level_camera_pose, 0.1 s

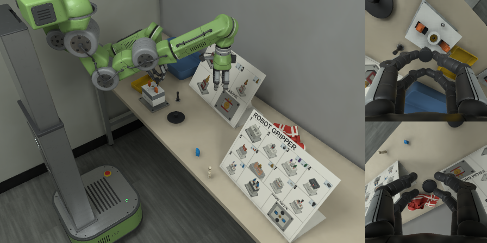R 149 802 1103, 0 100 0, 0 0 100, 30, tips 19 -23 147, 18 23 147, -18 22 146, -18 -23 147. L -132 978 1410, 2 100 2, -94 2 34, 18, tips 18 16 147, 18 -19 147, -18 -6 143, -18 5 143. Base. Camera 1124, 0 68 74, 100 1 0
R537701526500600500500500600030t500500500i500500500m500500500r500500500 L467744603502600502406502534018t500500500i500500500m500500500r500500500 B500500500

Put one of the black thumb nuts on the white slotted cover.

L467746603502600502406501534003t500482492i500527488m500513493r500487493
